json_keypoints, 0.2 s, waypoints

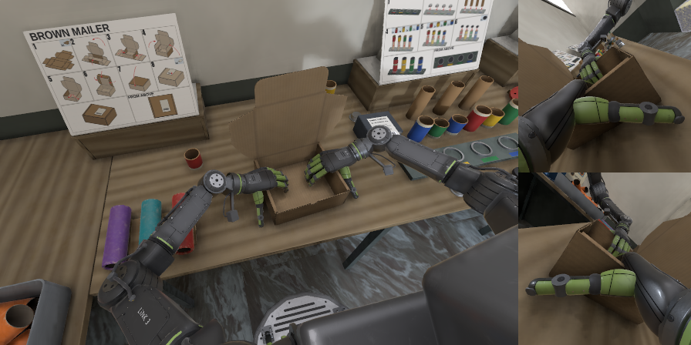R 480 -96 11, -2 44 -90, -9 89 44, 80, tips 107 -15 71, 21 80 125, 4 81 125, -13 81 122, -27 79 109. L 469 55 11, 7 -43 -90, -8 90 -44, 81, tips 107 15 70, 21 -80 125, 4 -80 125, -12 -81 122, -28 -83 109. Base. Camera 82 173 686, 58 -10 -81, -21 -98 -3
{"right": {"points": [482.5, -148.8, 119.2, 484.7, -140.9, -10.6, 475.5, -51.5, 33.2], "thumb": [107.0, -14.6, 71.0], "index": [21.0, 80.0, 125.4], "middle": [4.1, 80.6, 125.3], "ring": [-12.7, 80.9, 121.9], "little": [-27.3, 78.6, 108.9]}, "left": {"points": [461.1, 107.4, 118.9, 464.8, 100.3, -11.0, 473.0, 10.3, 33.1], "thumb": [107.0, 15.5, 70.1], "index": [20.9, -80.2, 125.3], "middle": [3.9, -80.0, 125.2], "ring": [-12.5, -81.0, 121.8], "little": [-28.1, -83.2, 109.3]}, "base": [0.0, 0.0, 0.000]}

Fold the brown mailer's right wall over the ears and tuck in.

{"right": {"points": [483.6, -150.1, 128.0, 482.2, -141.4, -1.6, 473.9, -52.5, 42.8], "thumb": [106.6, -16.1, 69.4], "index": [21.1, 80.1, 125.5], "ring": [-12.7, 81.0, 121.8], "little": [-27.3, 81.8, 109.5]}, "left": {"points": [460.5, 110.0, 104.4, 461.7, 100.5, -25.3, 471.0, 11.5, 20.2], "thumb": [107.1, 15.4, 70.4], "index": [20.6, -79.3, 124.7], "middle": [3.9, -80.0, 124.8], "ring": [-12.5, -81.2, 121.8], "little": [-27.5, -83.3, 109.3]}, "base": [0.0, -0.1, 0.000]}
